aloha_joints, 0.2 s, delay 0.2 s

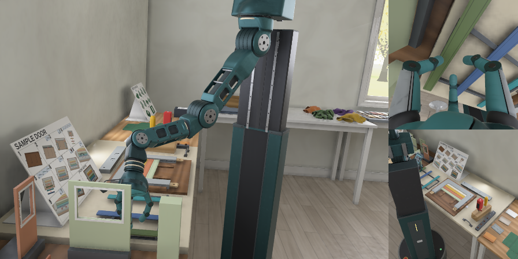R joints 21 34 47 36 -59 116, 587 -132 847, 0 0 -100, -86 -51 0, 46, tips 0 -31 153, 27 16 153, -27 16 153. Torso joints 778. Base. Camera 1301 502 1379, -83 -50 -24, -53 85 7
[0.359, 0.602, 0.822, 0.620, -1.031, 2.029, 0.31, 0.000, -0.031, 0.153, 0.027, 0.016, 0.153, -0.027, 0.016, 0.153, 0.778, 0.000, 0.000, 0.000]

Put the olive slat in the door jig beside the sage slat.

[0.331, 0.623, 0.775, 0.614, -0.984, 2.052, 0.31, 0.000, -0.032, 0.153, 0.028, 0.015, 0.153, -0.027, 0.016, 0.153, 0.778, 0.000, 0.000, 0.000]
